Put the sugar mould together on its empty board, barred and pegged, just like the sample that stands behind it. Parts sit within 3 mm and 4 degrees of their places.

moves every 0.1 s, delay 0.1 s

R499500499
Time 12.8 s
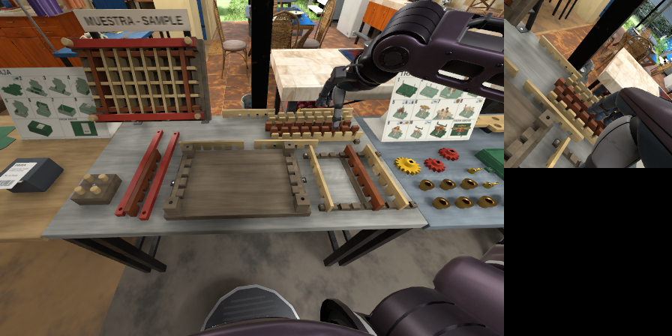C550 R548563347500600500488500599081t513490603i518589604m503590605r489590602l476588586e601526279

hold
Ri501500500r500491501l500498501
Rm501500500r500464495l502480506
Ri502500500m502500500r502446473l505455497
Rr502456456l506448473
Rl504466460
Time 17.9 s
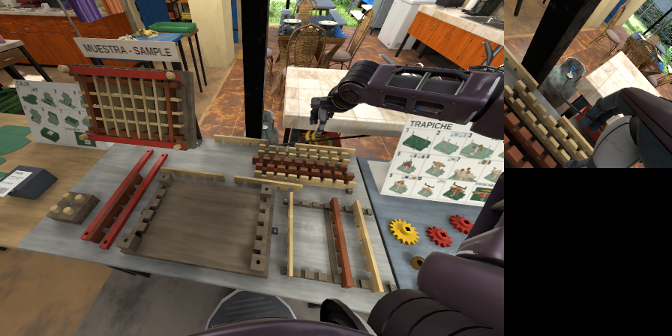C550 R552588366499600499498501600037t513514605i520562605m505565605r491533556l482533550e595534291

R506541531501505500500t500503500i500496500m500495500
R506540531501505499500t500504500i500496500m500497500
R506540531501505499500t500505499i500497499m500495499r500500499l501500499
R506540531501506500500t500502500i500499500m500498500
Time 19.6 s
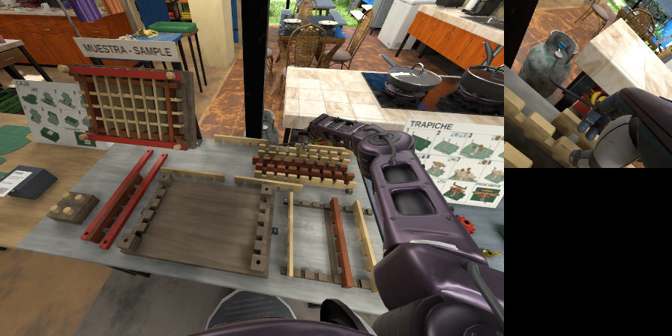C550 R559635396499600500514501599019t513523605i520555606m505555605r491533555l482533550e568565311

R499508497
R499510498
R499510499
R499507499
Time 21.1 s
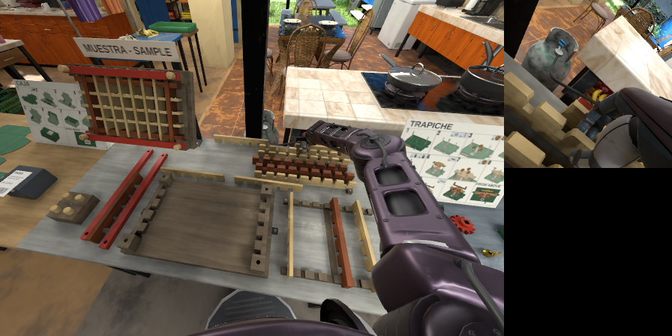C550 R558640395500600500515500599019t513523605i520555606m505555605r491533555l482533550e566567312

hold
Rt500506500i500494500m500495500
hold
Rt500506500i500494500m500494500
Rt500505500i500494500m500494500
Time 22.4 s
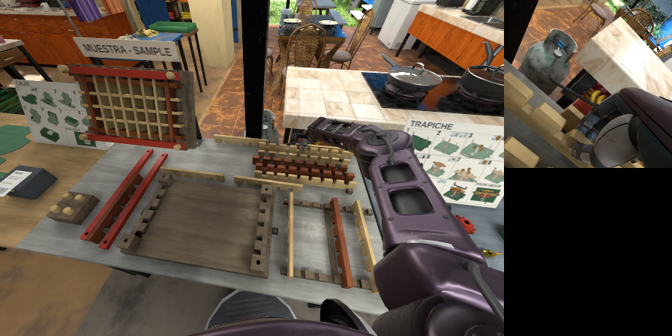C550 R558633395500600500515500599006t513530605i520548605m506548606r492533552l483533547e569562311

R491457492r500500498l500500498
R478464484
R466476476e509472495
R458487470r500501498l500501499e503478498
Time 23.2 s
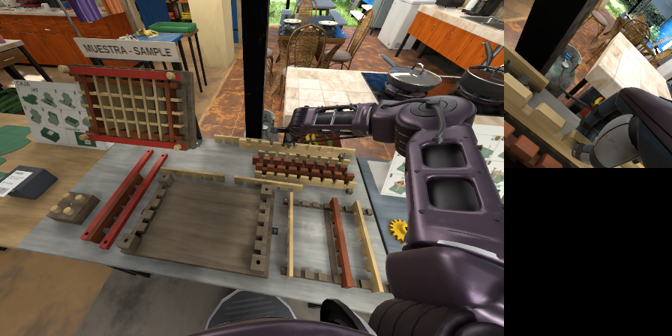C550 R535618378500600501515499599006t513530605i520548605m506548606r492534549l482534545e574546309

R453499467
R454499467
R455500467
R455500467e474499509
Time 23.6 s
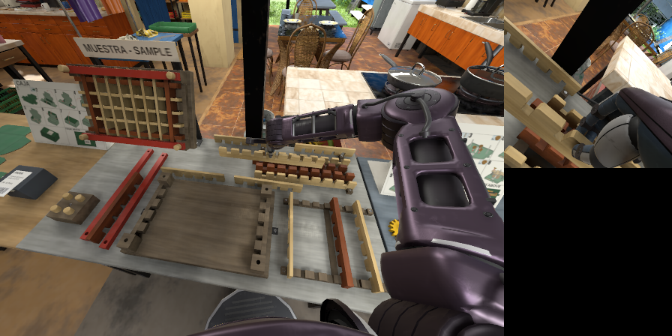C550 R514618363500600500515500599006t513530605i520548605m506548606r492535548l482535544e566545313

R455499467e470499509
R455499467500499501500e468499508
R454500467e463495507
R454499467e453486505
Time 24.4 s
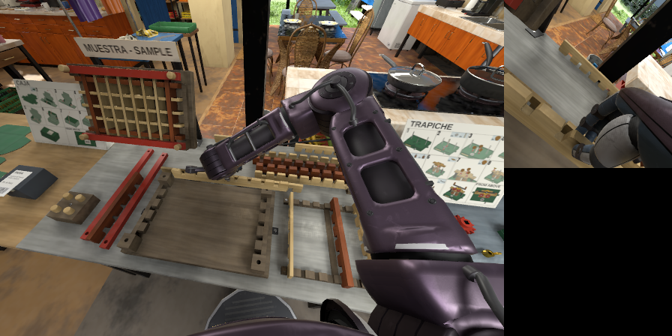C550 R479618338499600501515500599006t513530605i520548605m506548606r492535548l482535544e537540317

R459503470500500501500e461510495
R468511477e474525498
R480517485t502509498i499495499e483527499
R492518494e493521500
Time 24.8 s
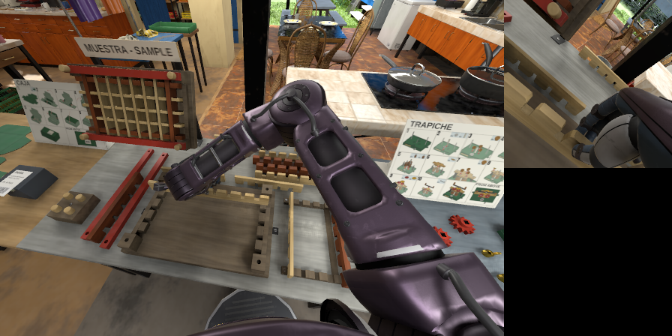C550 R464621328498600500515500599006t513530605i520548605m506548606r492535548l482535544e521543315

R498515498
R500510499
R500506498
R500502499
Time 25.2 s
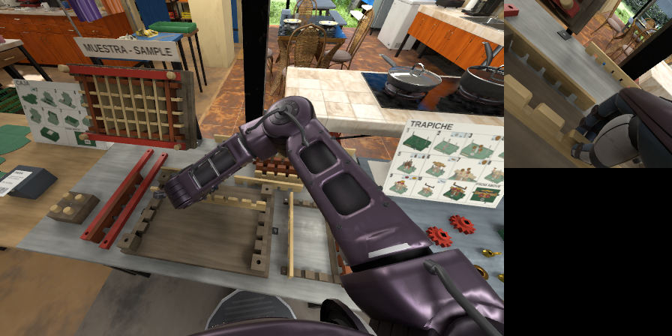C550 R463627327498600500515500599006t513530605i520548606m506548606r492535548l482535544e519550315

hold
hold
hold
hold
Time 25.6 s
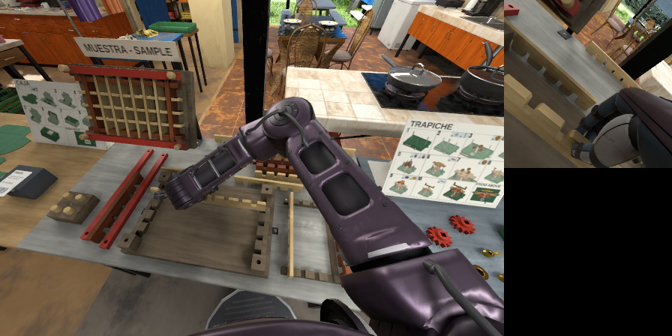C550 R463627327498600500514500599006t513530605i520548606m506548606r492535548l482535544e519550315

hold
R500500499
hold
hold
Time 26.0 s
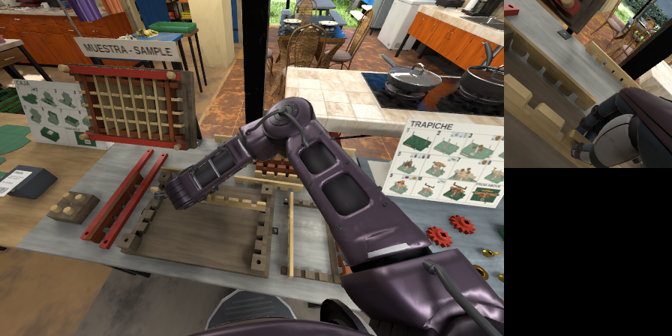C550 R463627327498600500514500599006t513529605i520548606m506548606r492535548l482535544e519551315

hold
R500501498499500502500
R500503498499500503500e509508503
R501504499499500503500e508511502
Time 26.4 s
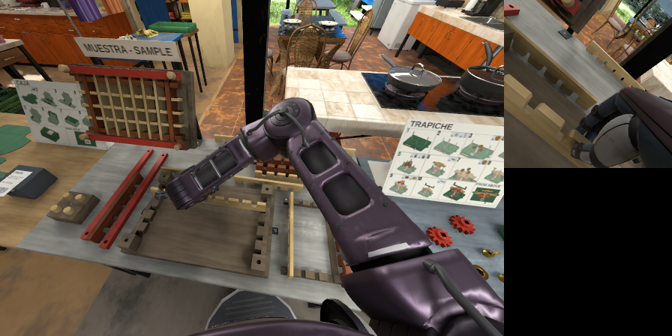C550 R463628327496600500514501599006t513530605i520548606m506548606r492535548l482535544e519551315

R501504501500500502500
R500503501
R500503501500500501500
R500503501
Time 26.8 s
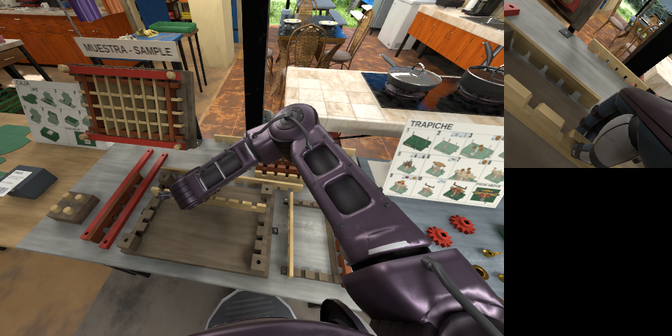C550 R463629327494600499514502599006t513529605i520548606m506548606r492535548l482535544e522554315

R501503501501500501500
hold
hold
hold
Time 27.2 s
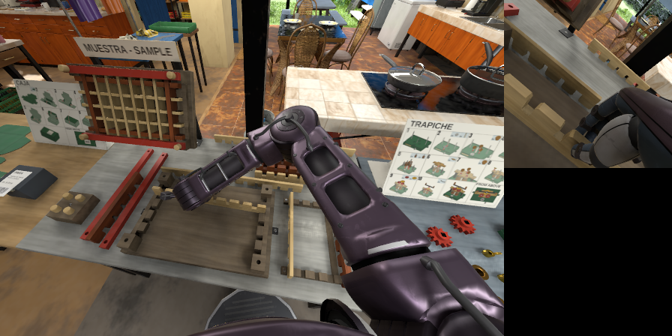C550 R463631328492600500514501599006t513529605i520548606m506548606r492535548l482535544e522555316

R500500497500499499500
R500502495
R500505496500499498500e501507500
R499507498500499498500e499512499
R499508499499500498500
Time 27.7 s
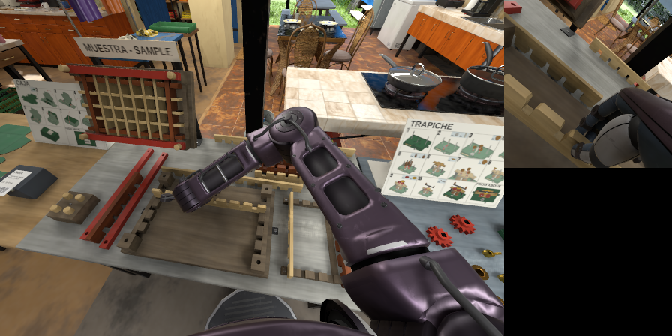C550 R463631327494600500513501599006t514529605i520548606m506548606r492535548l482535544e522556316

R499507499499500497500
R499505499
hold
hold
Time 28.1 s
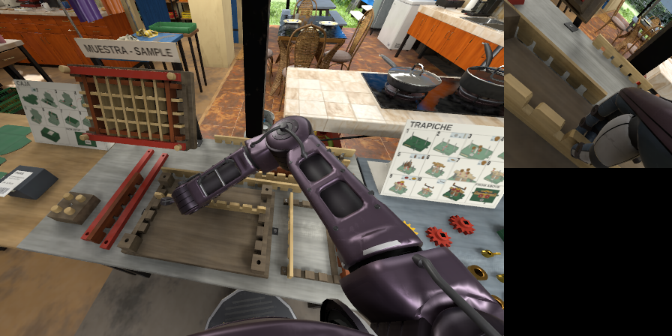C550 R463635327498600499513502599006t514530605i520548606m506548606r492535548l482535544e521560315

Rt500507498i499496499m499497499
R500501499t500502499i500499499m500499499
Rt500499500i500501500m500501500
R500498499t500497500i500503500m500503500
R500487499t500495500i500505500m500505500e500488501
R502476501t500493499i499508499m500507499r500500503l500500501e502476502
R514474509t500496500i499505500m500505500l501498503e512467503
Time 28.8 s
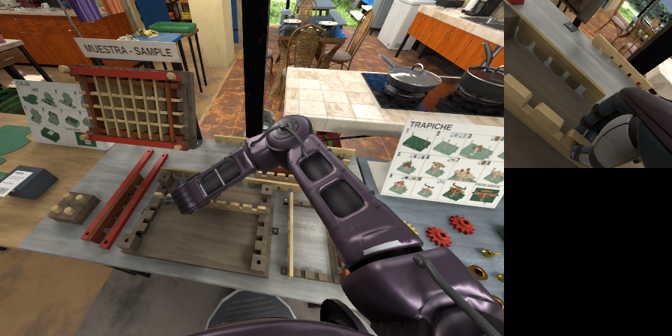C550 R463633327497600499513502599012t513527605i521551606m506551606r492535548l482535544e521558315

R529480518i500502500m500502500r500499503e520463503
R540489524t499501500r500498503l500499502e532472504
R545496527r500498503l500500502e537484503
R547500528500501499500
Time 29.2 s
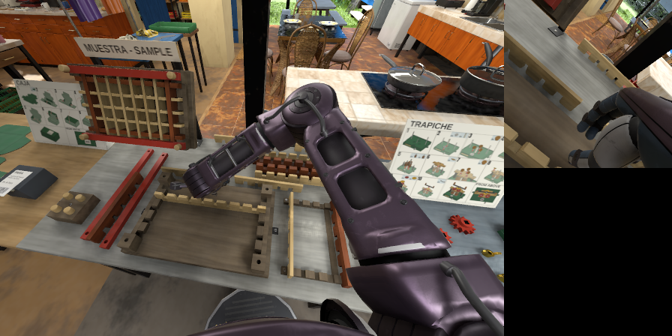C550 R474625333497600499513502599020t513523605i520556606m506555605r492534552l482533547e529545317

R547501528r500500502
R546500528l500500501
R545500527l500500501
R546500527r500501501l500500501e546509494
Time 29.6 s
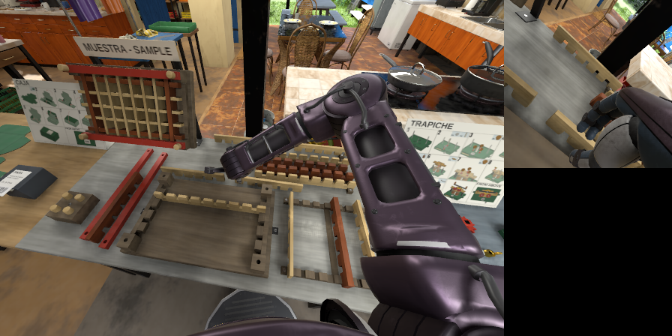C550 R493625345498600499514502599019t512523605i520555606m506555605r492533554l482533548e547542317

R546500528501500499500l500500501e549515491
R546501528e541516490
R546501528
R546500528e531507488
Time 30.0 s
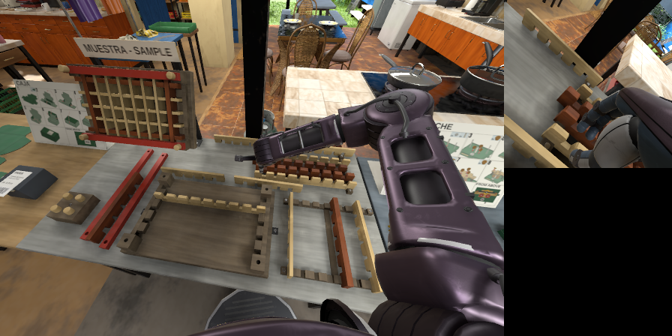C550 R512626357499600499514501599019t512524605i520555606m506555605r492534555l482533549e565547313

R545500527e528510488
R546500528501501499500e523508489
R546500528e516505492
R545500527e511502494
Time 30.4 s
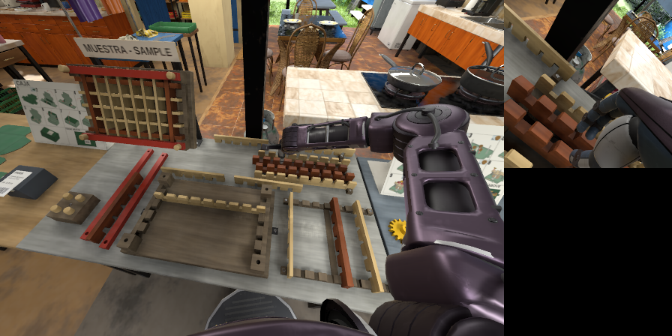C550 R534626371499600499514501599019t512524605i520555606m506555605r492534555l482533550e577551308

R545501527
R542504526
R538509523
R524517515e499520499
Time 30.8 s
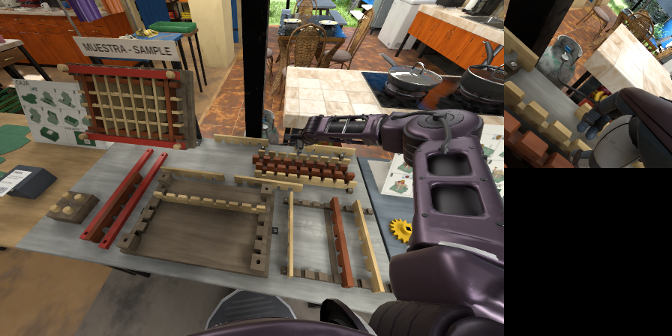C550 R551626381499600499514501599019t512524605i520555606m506555605r492534555l482533550e580552307

R511521507
R503515501
hold
hold
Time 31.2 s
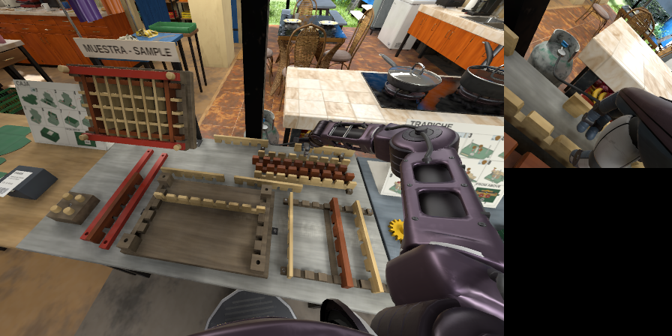C550 R558634386499600499514501599019t512524605i520555606m506555605r492534555l482533550e578559307

R499499499
hold
R498504499
R497511498500501499500
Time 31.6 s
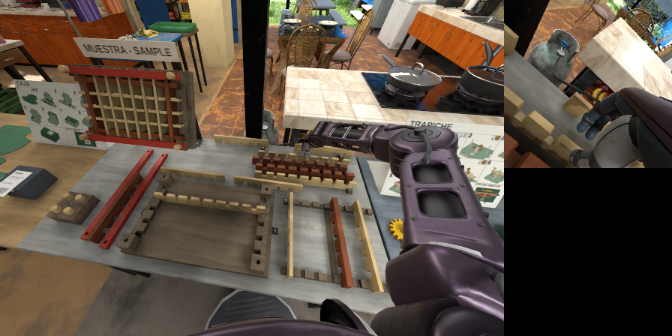C550 R557635386499600500514500599019t512524605i520555606m506555605r492534555l482533550e578560307

R497514498
R498512498
R500507499
R500503499
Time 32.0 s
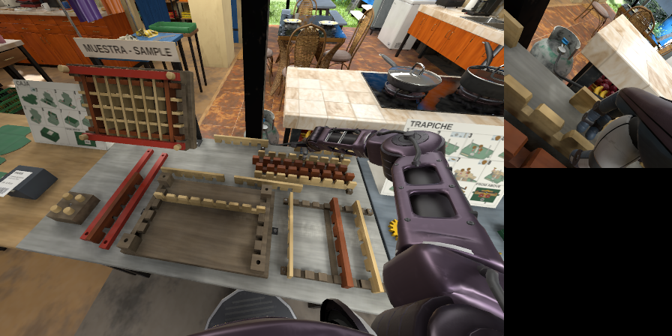C550 R557640385500600499515500599019t512524605i520555606m506555605r492534555l482533550e577562308

R499500499
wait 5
R499498499
hold
hold
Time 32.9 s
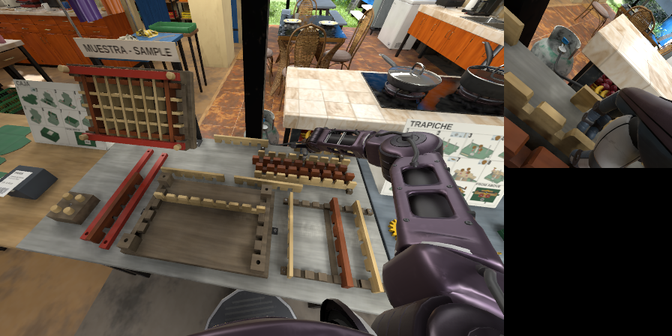C550 R557640385500600500515500599019t512524605i520555606m506555605r492534555l482533550e576563308

hold
Rt500505500i500493500m500495500
hold
Rt500505500i499493499m500495500
Rt500505500i499492499m500494500
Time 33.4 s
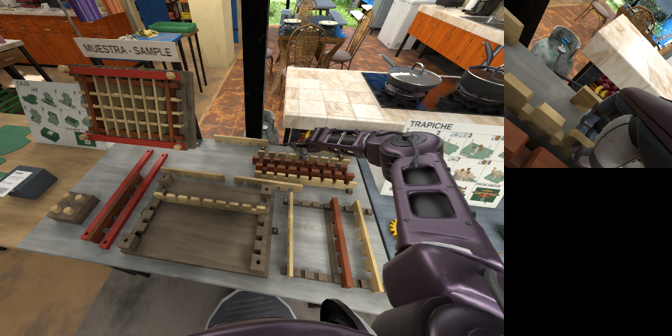C550 R557640385500600500515500599010t513528605i520549606m506551605r492534555l482533550e576563308

Rt500505500i500494500m500495500
Rt500500499i500499500m500494500
Rt501506498i499497498m499499499
R499500499t501511497i498495498m499497498r500500498l501500499
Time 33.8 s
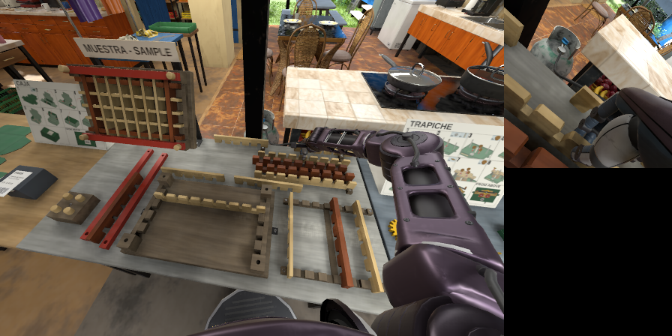C550 R557640386500600500515500599008t512527605i521547606m506547606r492534555l482533550e576563308

R499493499t501512497i499496498m499498498l501500498
R499480499t501510497i499495498r500500497
R499466499m500496498l500500498
R499458498r500500498l500500498e511474495
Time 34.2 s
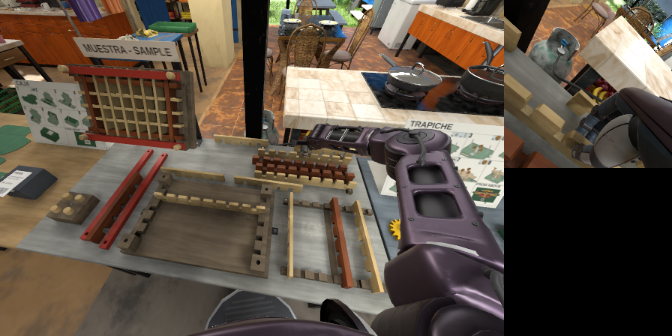C550 R557635385500600500515500599006t512529605i520547606m505548606r492534553l483533548e577561307

R491458492
R478464483500500500500r500500498l500500498
R466475476
R458487470
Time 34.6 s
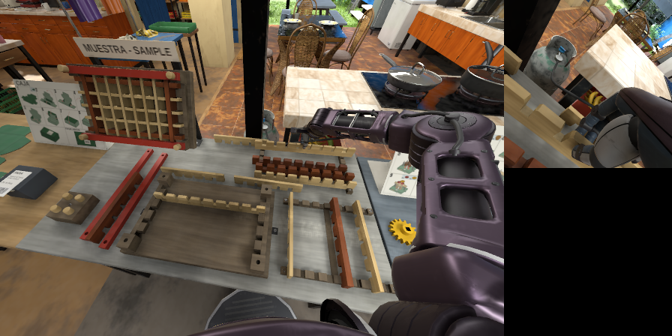C550 R551620381500600500515500599006t512529605i520547606m505548606r492534551l482533546e582551305

R455496467r500501498l500501499e495494503
R454499466e490495506
R453499466e488496507
R454499466e484498509
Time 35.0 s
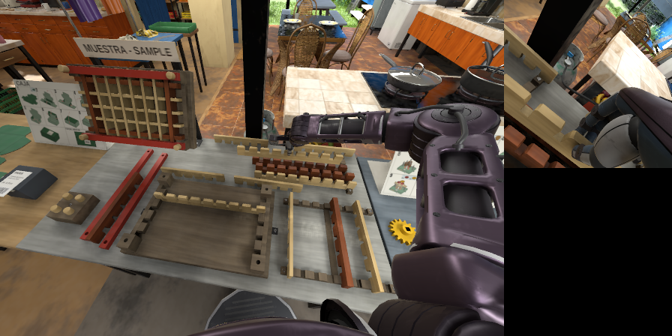C550 R533618368500600500515499599006t512529605i520547606m505548606r492535549l482534544e581548306

R454499466500500501500r499501499l500501499e482500510
R454500466e476501512
R454499467e471500513
R453500466e462490514
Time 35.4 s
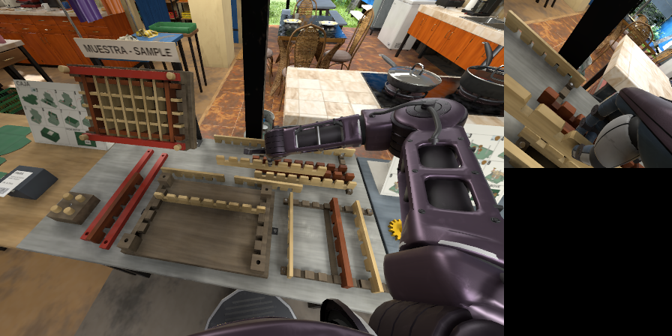C550 R512618353499600501515499599006t512529605i520547606m505548606r491535548l482535544e569548312

R454499467e456478512
R454499466e447474510
R455499466e443474506
R455499466500499501500e441475501
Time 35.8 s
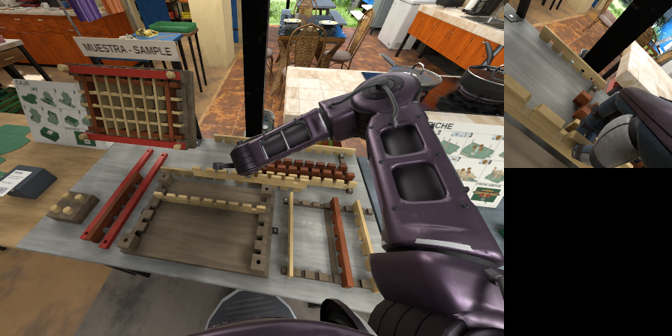C550 R496618341499600501515499599006t512529605i520547606m505548606r491535548l482535543e554541315

R455499467e444485497
R455499467e448494495
R454499467e452501494
R455499466e459512495
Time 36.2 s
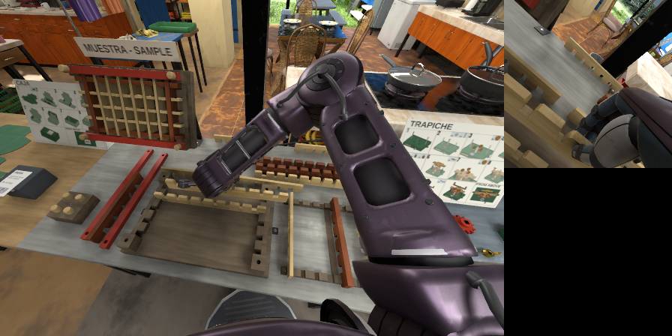C550 R478618328498600501515499599006t512529605i520547606m505548606r491535548l482535543e531534315

R459503469e462516494
R467511475e465514492
R479517485
R491518493
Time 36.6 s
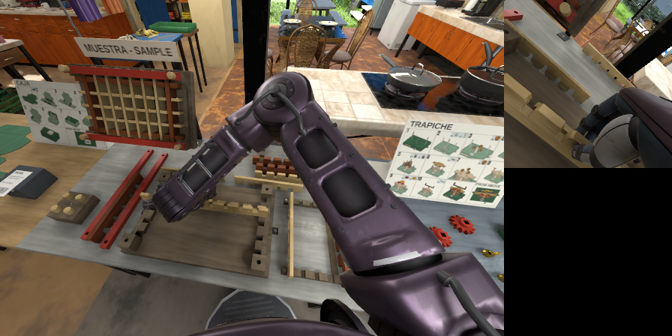C550 R462622316499600501515500599006t512529605i520547606m505548606r491535548l482535543e512541312

R498515498500500501500
R500511499
R500506500
hold
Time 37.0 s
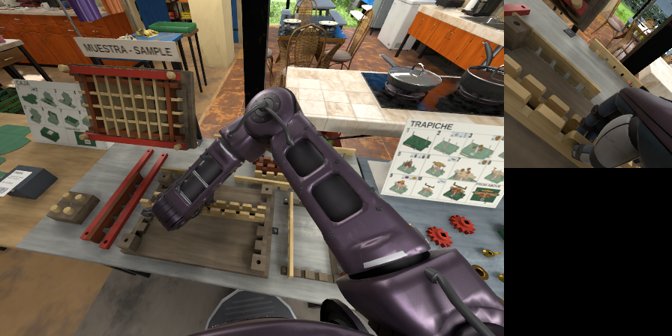C550 R461627315498600500515500599006t512529605i520547606m505548606r491535548l482535543e511545311

hold
hold
hold
hold
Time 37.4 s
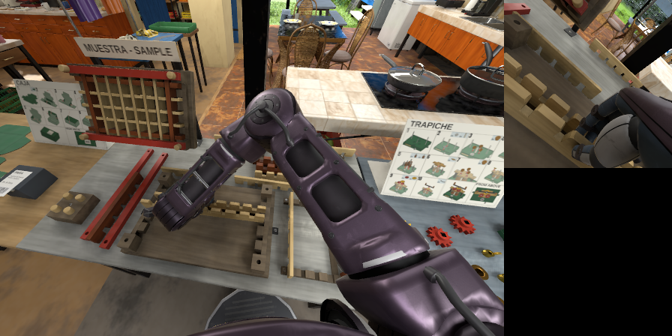C550 R461627316498600500515500599006t512529605i520547606m505548606r491535548l482535543e511545312

R501500499
hold
hold
hold
R498502498498500500500
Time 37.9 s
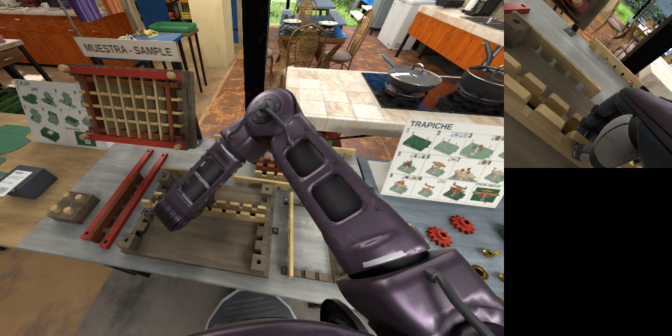C550 R461627316498600500515500599006t512529605i520547606m505548606r491535548l482535543e511545312

R498504497497500500500e503508502
R499504497
R500504497
R500504497500500501500
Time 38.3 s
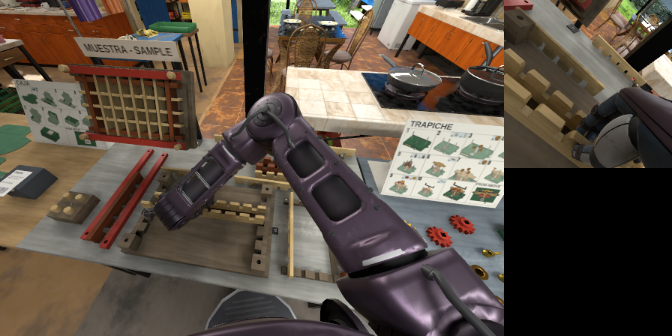C550 R461629315498600498515503599006t512529605i520547606m505548606r491535548l482535543e512547312

R500503496
R500502497500500501500
R500502497
R500502498
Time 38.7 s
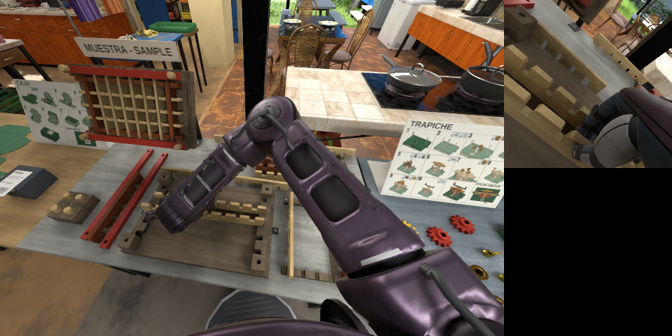C550 R461630314496600498514503599006t512529605i520547606m505548606r491535548l482535543e512549312

hold
hold
hold
R501499503501503501500
R503499507501505502500
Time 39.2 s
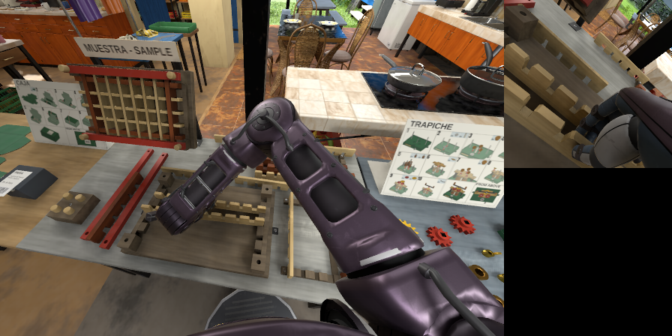C550 R461631314496600497514503599006t512529605i520547606m505548606r491535548l482535543e512549312

R503501506500504500500
R501503502
R500505499500500498500
R499507499500500498500
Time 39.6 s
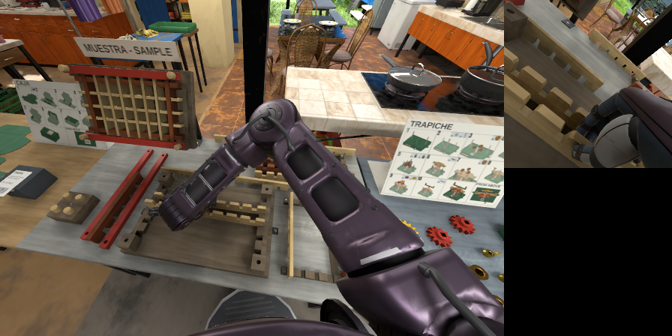C550 R462632316496600498519503598006t512529605i520547606m505548606r491535548l482535543e512551312

R499508499500500498500
R499507499500500498500
R499503499500500498500
hold
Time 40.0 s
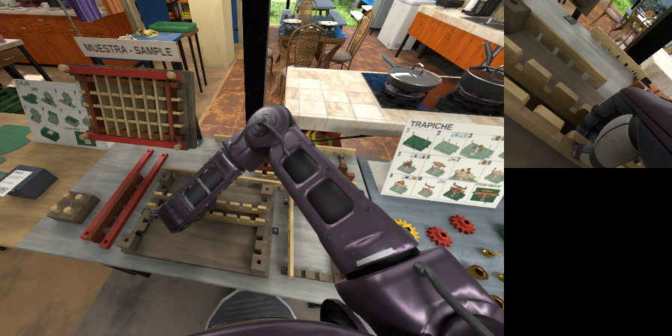C550 R462635316499600498519502598006t512529605i520547606m505548606r491535548l482535543e511553312

hold
R500501500t501506498i499496499
Rt500502500i500499500m500499500
Rt500499500i500501500m500501500
R500498499t500497500i500504500m500504500
R500488499t500495500i500506500m500506500e499486499
